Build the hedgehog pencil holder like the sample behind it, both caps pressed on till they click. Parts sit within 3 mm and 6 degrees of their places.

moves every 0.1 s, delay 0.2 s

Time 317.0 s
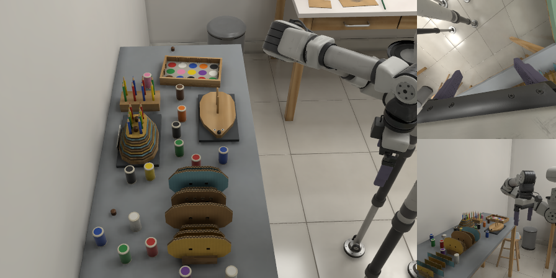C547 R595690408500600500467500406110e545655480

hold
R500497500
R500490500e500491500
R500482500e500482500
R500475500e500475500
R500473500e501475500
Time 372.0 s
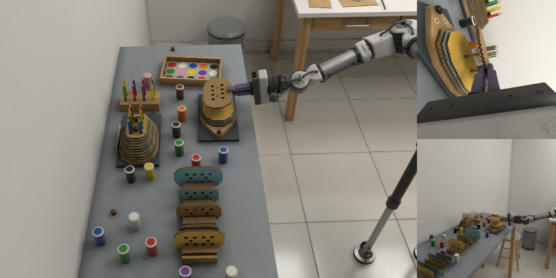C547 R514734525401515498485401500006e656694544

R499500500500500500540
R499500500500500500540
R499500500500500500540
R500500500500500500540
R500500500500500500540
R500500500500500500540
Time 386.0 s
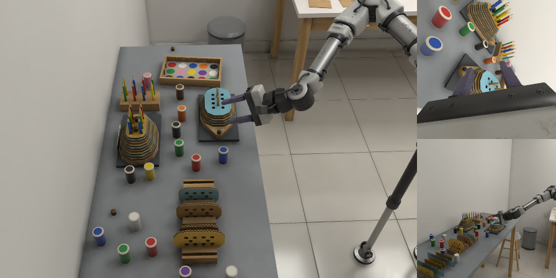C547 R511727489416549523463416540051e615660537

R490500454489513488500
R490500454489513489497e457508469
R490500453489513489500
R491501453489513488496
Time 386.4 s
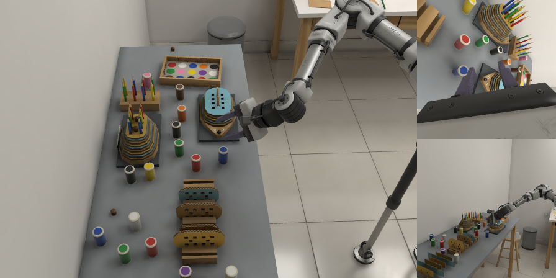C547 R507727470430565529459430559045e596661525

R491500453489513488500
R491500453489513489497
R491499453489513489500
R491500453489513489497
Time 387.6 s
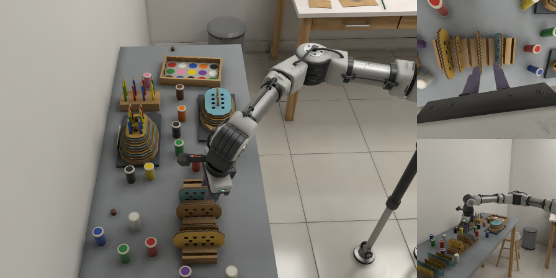C547 R495727412484598514483484597025e563672473

R492501459491511491500
R494506468493508493500
R496513481495505496500
R498514492
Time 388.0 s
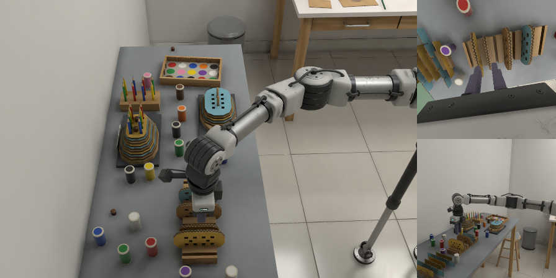C547 R492727396499600502496498600022e561675453

R499508498499501500500
hold
hold
hold
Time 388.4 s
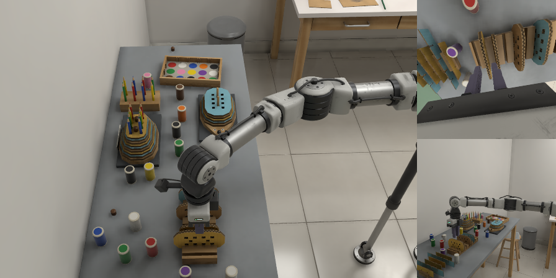C547 R492731393500600500498500600022e561677451

R499510500e501501501
R499519500
R499523500
R500520500
R500511500
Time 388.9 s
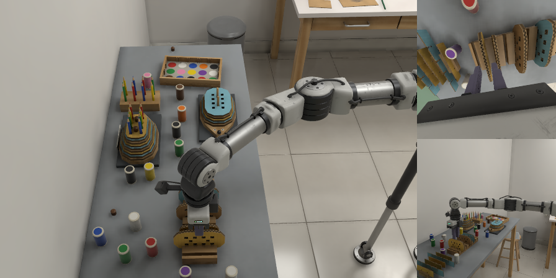C547 R492735394500600500499500600022e561679451

hold
hold
R500500500499500500485
R500501500
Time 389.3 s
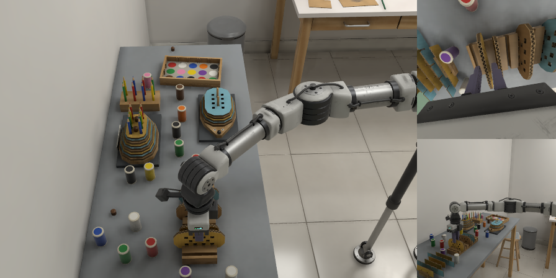C547 R492739394500600500499500600022e562681451

hold
hold
hold
hold
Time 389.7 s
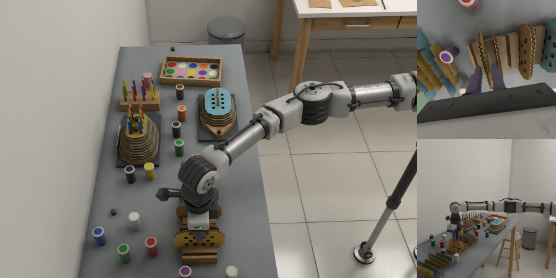C547 R492740393500600499499501600007e562681451

hold
R500500500500500500497
hold
hold
R500490500500500500508
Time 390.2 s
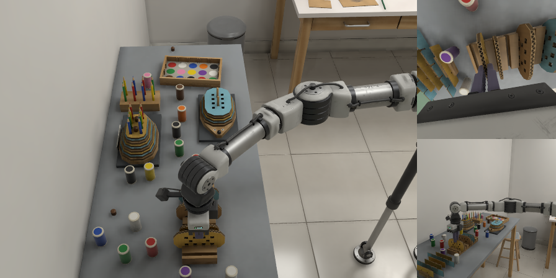C547 R492740393500600499499501600006e562681451

R500478500
R500464500
R500458501
R501452507502498501500e499473503
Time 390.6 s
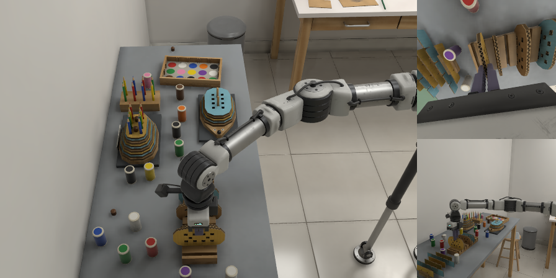C547 R492732393500600499498501600006e561678451

R502454516504496503500e500473514
R504469531507492507500e500481534
R506489542509489509500e503492550
R506502548511487510500e506496555
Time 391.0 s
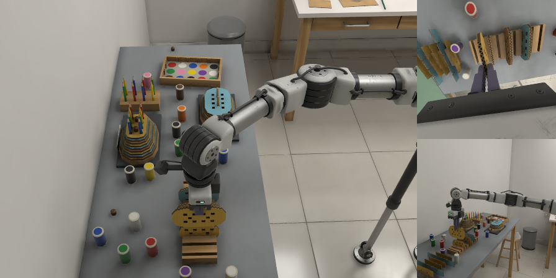C547 R492715400495600504493495600006e561668458

R506504548511487510500e509494552
R506504548511487511500
R506503548511487511500
R506504548511488511500
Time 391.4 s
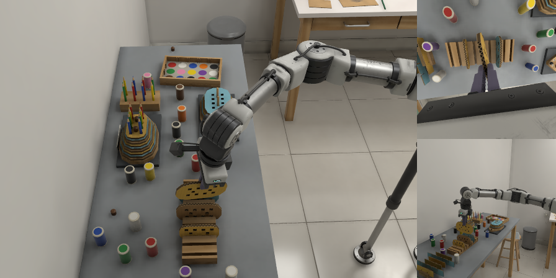C547 R495716419478596517477478595006e565666479

R506504547511488510500
R506503547510487510500e521492543
R506502547510487511500
R506502547511487511500
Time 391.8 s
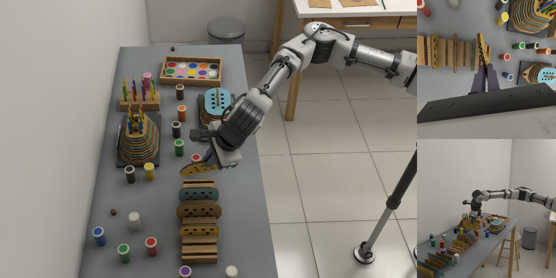C547 R498717438460588525466460585006e572664498

R507503546511488511500
R506502546511488511500
R506502546510487511500
R507502546511487511500
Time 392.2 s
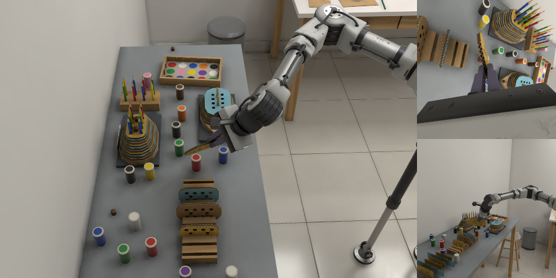C547 R500718457442576529460442571006e584662514

R507502546511487511500
R507502545511487511500
R507502545510487511500e543495529
R507502545510487511500e542483522
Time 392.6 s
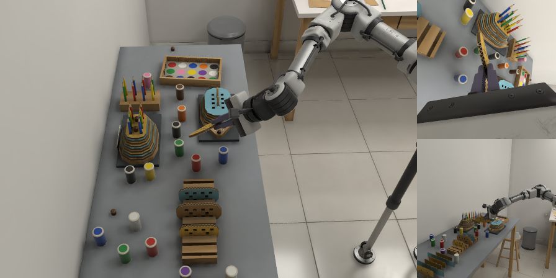C547 R503719475426562528458427553006e600660528

R507502545511487511500e542486520
R508502545511487511500e544496520
R508502544511488511500e542499518
R508502545510488511500e544505517
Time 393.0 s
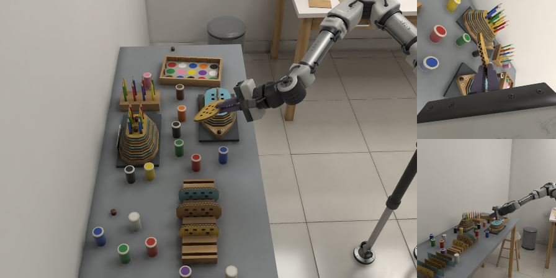C547 R506720493414546521463414534006e618656537

R508501544511487511500e545517516
R508502544510487511500
R508502542510487511500
R508504539510488510500
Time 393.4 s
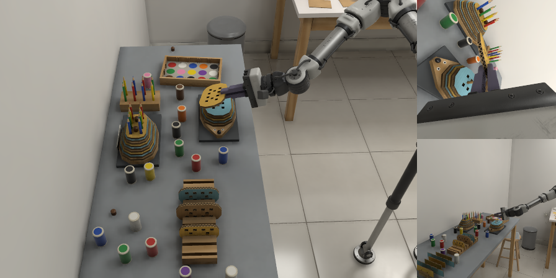C547 R510721511405530511472405515006e636662543

R508507533509490509500
R505512521506494506500
R503516511503497503500
R500512503
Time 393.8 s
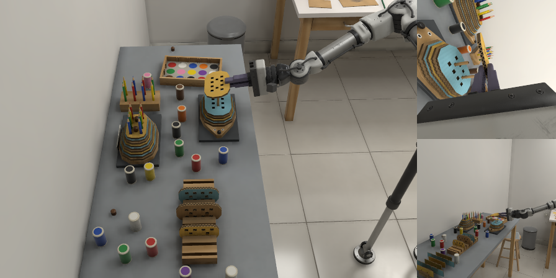C547 R513723524402518500482402501006e652680545

hold
R500500500
hold
hold
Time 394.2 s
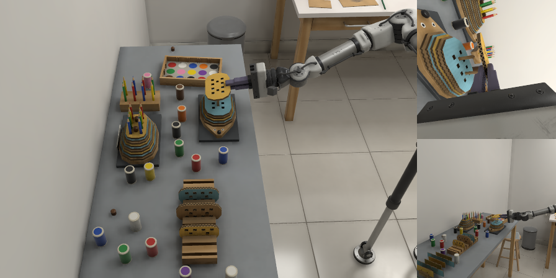C547 R513726525401517499483401500006e653685545

R500507500500499501500
R500514501499499501500
R500515501
R500511501
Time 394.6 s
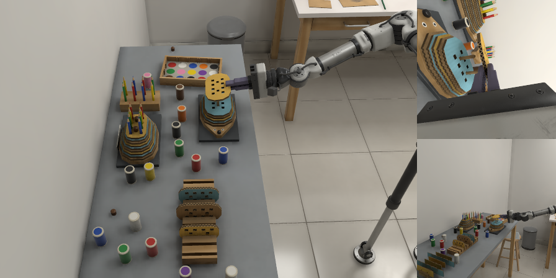C547 R513729525401516498484401500006e654689544

R501509500
R501508500
R500505500
hold
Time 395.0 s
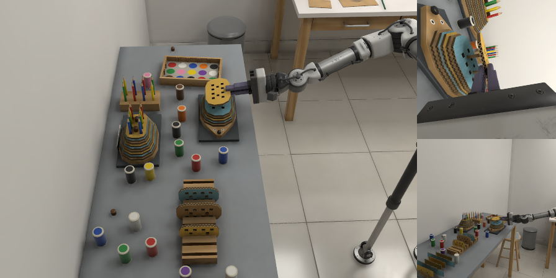C547 R513733525401515498484401500007e655694543

hold
hold
R500500500500500500540
R500500500500500500540
R500500500500500500540
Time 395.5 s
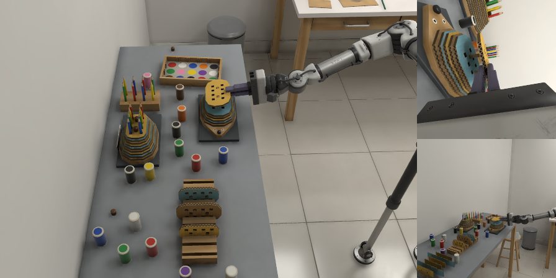C547 R513734525401516498484401500006e654694543

R500500500500500500540
R500500500500500500540
R500500500500500500532
hold
hold
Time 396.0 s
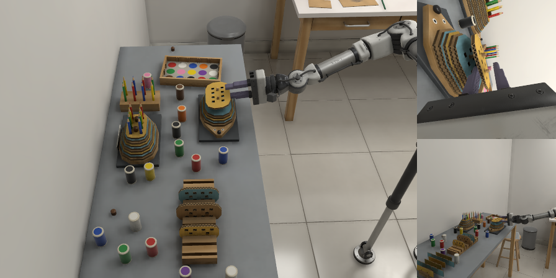C547 R513734525401516498484401500043e654694543

hold
hold
R505499501
R515497501e517501499
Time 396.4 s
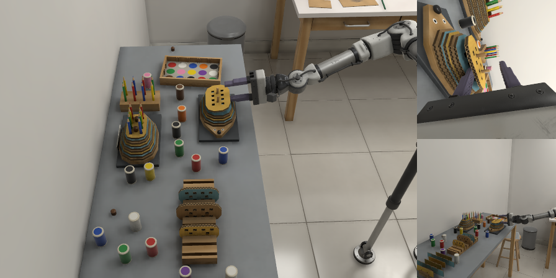C547 R513734525401516498484401500054e654694544

R519491499
R515482496499501499500
R504481488496504496497
R495489477493508493500
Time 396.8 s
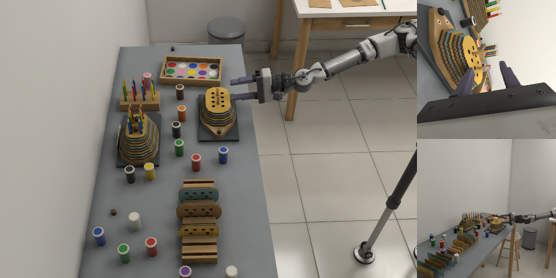C547 R519730525401516499484401501054e660690544

R490497467491511491495
R489501464490513489500
R488501464489513488500e447464492
R488501463489513488500
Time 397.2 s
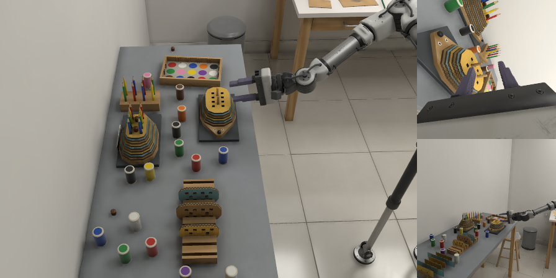C547 R516728514405528509473405515049e643670545

R489501463489513488496
R490501462489514489500
R490501462489514489500
R490501462489513488500
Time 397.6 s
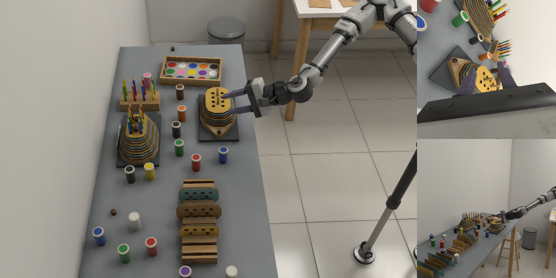C547 R511728499413545521463414535045e623660540

R489501462489513488495
R490501462489513488500
R490501461489513489500e461502475
R491500462490513489500e463505474
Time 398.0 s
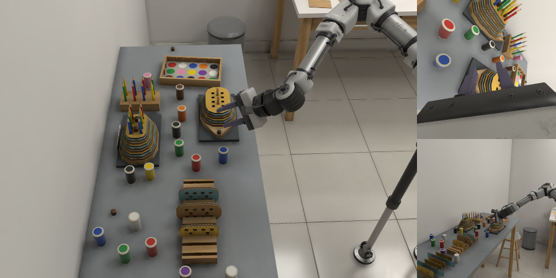C547 R507728483426562527459427555040e605656531

R491501461489513488496
R491501461489513488500
R491501460489513489500
R491500460489513489500
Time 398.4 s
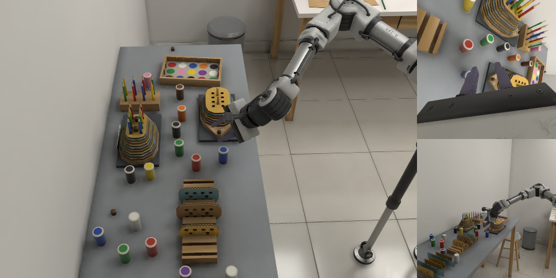C547 R503729468443577528460443572036e590659520

R491500460489513488495
R491500460489513488500
R491500459489513489500
R491500459489513489500
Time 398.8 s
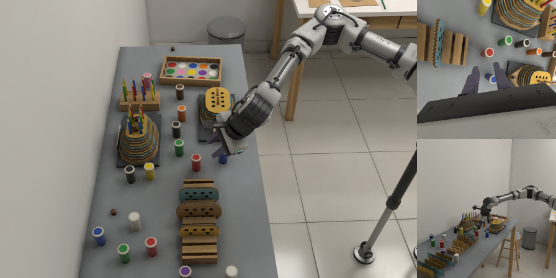C547 R500729452461589525467462586031e578663507

R491500460490513489495e479509463
R491499460490513489500e480507460
R491499459489513489500e483508461
R491499459489513489500e485511460
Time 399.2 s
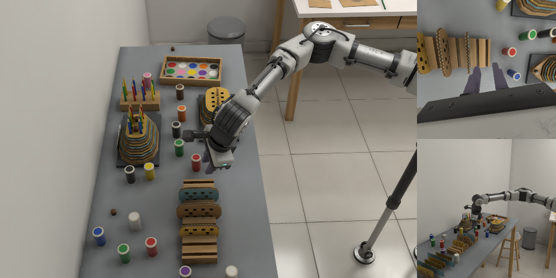C547 R496728435480597516479479595026e569667492

R491499461490512490496e487507459
R493501465491511491500
R494505473493508493500
R496512484496505496500
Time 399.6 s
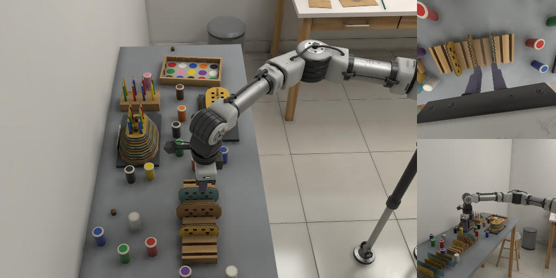C547 R492728420496600504494495600022e564671476

R498515493498502498500
R499510498499501500500
hold
hold
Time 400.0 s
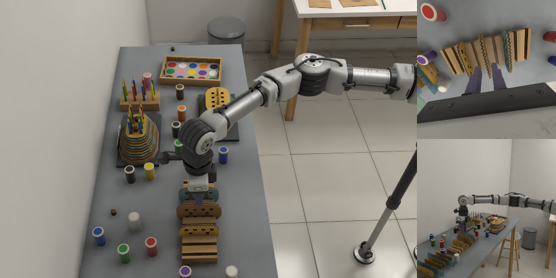C547 R491733415501600500498500600022e563674470

hold
R500508500
R500517500
R501522500500500499500
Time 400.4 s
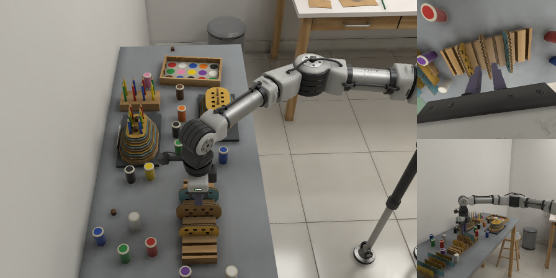C547 R491733415500600500498500600022e563675471

R500519501
R500511500
hold
hold
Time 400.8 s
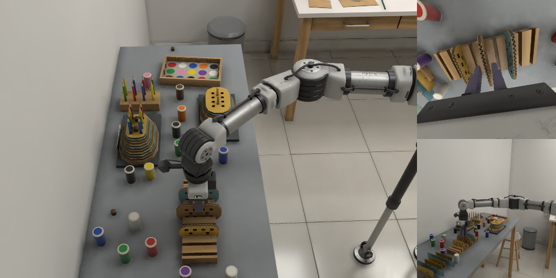C547 R491741415501600500499500600022e563679470

R500500500500500500485
hold
hold
hold
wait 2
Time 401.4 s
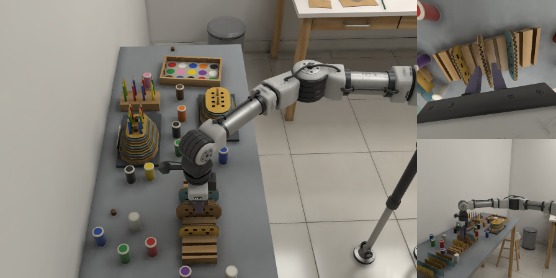C547 R491741415501600500499500600011e563679470

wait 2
R500490500
R500478500e500487501
R500465500e500480502
R500458501e501477501
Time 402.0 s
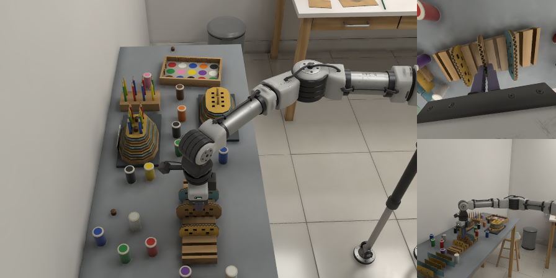C547 R491739415501600500498500600006e563677470

R501453506501498502500e502476507
R502454514503495504500e504475514
R504469526507492507500e507478525
R505487535509489509500
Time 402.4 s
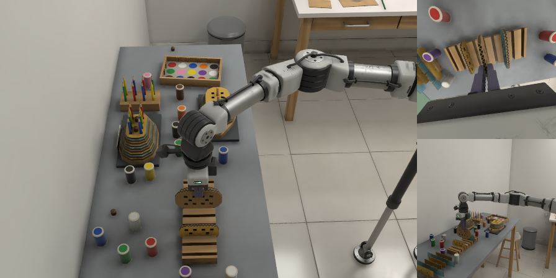C547 R492722417499600501497499600006e563667473

R506501541511488510500
R506504541511487511500
R506503540511487511500e517491539
R506503540510487511500e519489538
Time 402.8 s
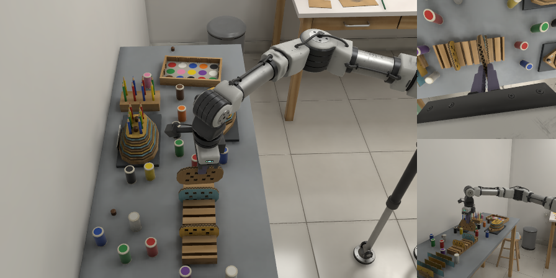C547 R494716431485598513483485597006e568663488

R506502540510487511500
R506503540511487510500
R506503540511487510500
R506503539511488511500
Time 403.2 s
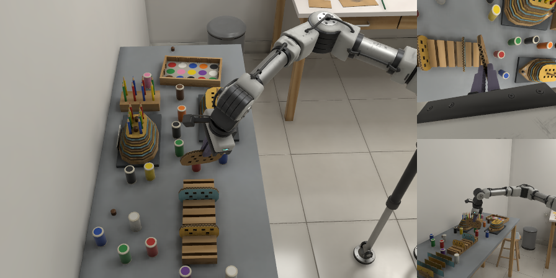C547 R496718447467592522469467589006e577659503

R506502539510488511500
R506502539510487511500e529491531
R506502540511487511500
R506502539511487511500
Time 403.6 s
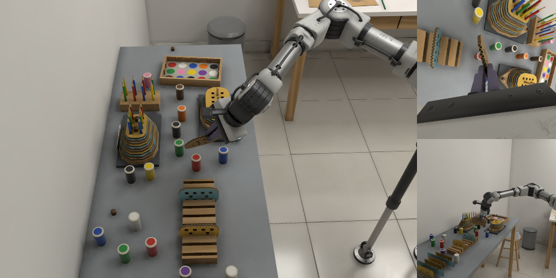C547 R499719463449582528461449577006e588657517

R506502538511487511500
R506501538510488511500
R507501538510488511500
R507501538511487511500
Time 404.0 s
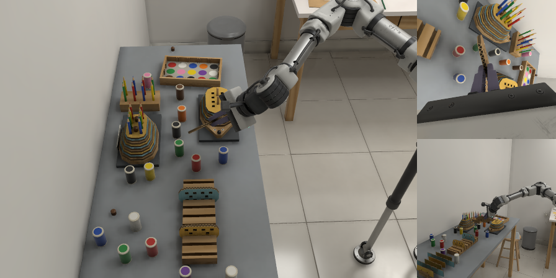C547 R502720478432568528458432560006e601655528

R508502538511487511500
R508502537511487511500e538502519
R507502537510487511500e538498516
R507501537511487511500e538503515
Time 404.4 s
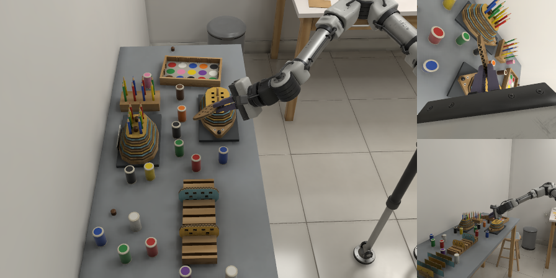C547 R505720493418552524460418542006e617656537

R508501537511487511500e538508514
R508501536510487511500e540514514
R508502536510487511500
R508502535510487511500
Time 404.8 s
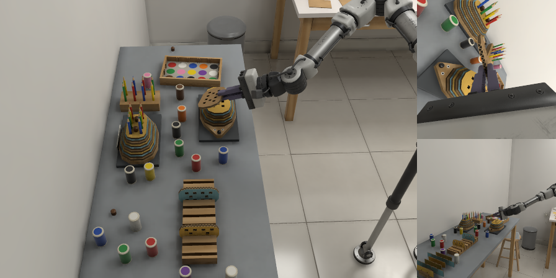C547 R508721508408536515468408522006e632658542

R508503532510489510500
R507506527509490509500
R505512517506493506500
R503516510503496503500
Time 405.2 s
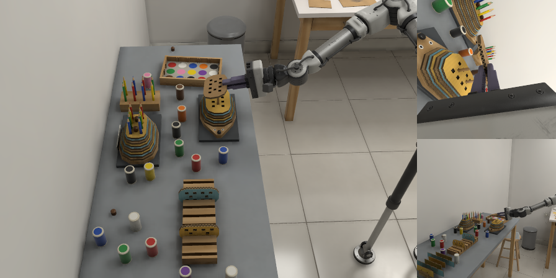C547 R511722521402521503479402505006e649675546

R501511503
R500505501500500501500
hold
hold
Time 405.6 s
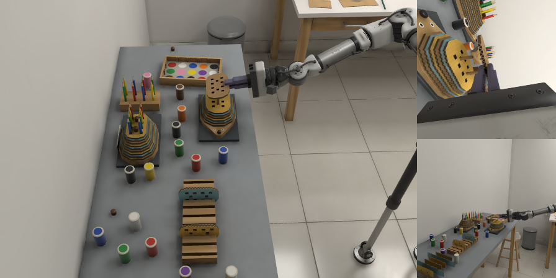C547 R512726525401517499483401500006e653685545

hold
R500507500
R501514501
R501516501
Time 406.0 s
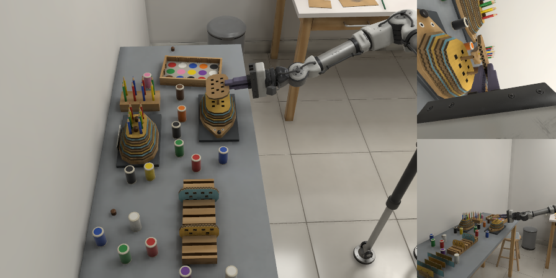C547 R512727525401517499483401500006e653686545

R501511501
R500509500
R500508500
hold
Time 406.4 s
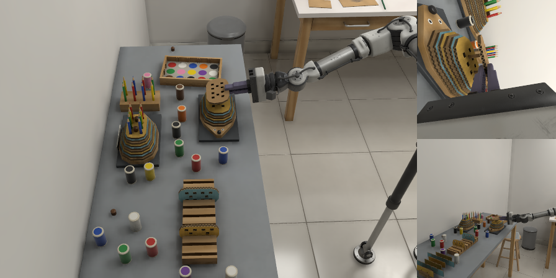C547 R512732525401517499483401500006e653692544

R500502500
hold
hold
R500500500499500500533
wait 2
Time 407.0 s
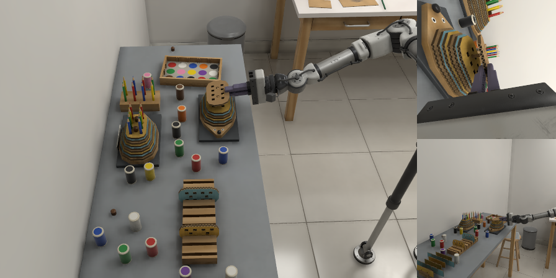C547 R512734525401517499483401500006e653693544

hold
hold
hold
hold
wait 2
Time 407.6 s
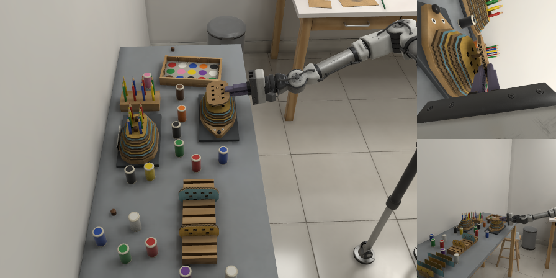C547 R512734525401517499483401501019e654693544

hold
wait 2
R505499500
R514497501
R519491500500501500500
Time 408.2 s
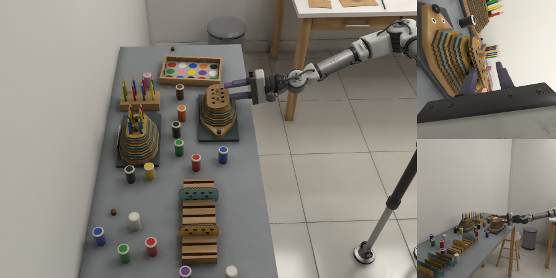C547 R512734525401517499483401501040e654693544

R515482497499502499500
R505482489497504497500e493460506
R495490480493508493500e471452505
R490498472491511491497
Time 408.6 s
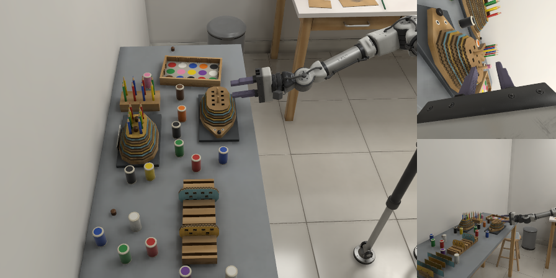C547 R518729525402517501483402502039e657684545

R489501469490513489500
R489501469489513489500
R489501469489513488500
R489501468489513488497
